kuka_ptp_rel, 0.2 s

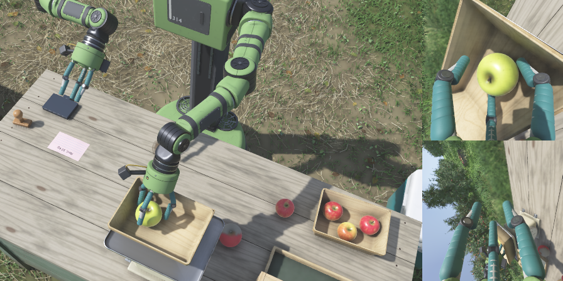R joints 88 47 -73 126 -141 90 147, 569 -161 338, 86 -3 -51, -49 -29 -82, 40. L joints 100 16 -101 36 -90 58 -11, 773 193 270, 60 -3 -80, -45 -84 -30, 81. Torso joints 732. Camera 1114 449 1318, -50 -16 -85, -40 91 6

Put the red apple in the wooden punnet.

R: PTP_REL {A1 -0.01, A2 -0.02, A3 -0.01, A4 -0.07, A5 -0.01, A6 -0.04, A7 -0.03}
L: PTP_REL {A1 4.42, A2 2.38, A3 0.41, A4 4.58, A5 0.23, A6 3.98, A7 1.72}
